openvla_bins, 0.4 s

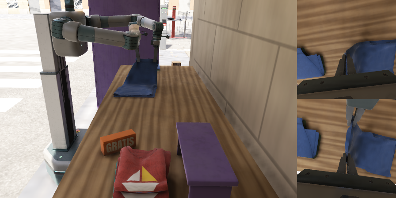R -80 -311 1821, 12 90 42, -4 42 -90, 5. L 52 -308 1817, -7 90 42, -4 42 -91, 6. Base. Camera 593, 1 -92 -38

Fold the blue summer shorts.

127 127 105 133 128 127 9 127 126 105 134 128 127 14 128 128 128
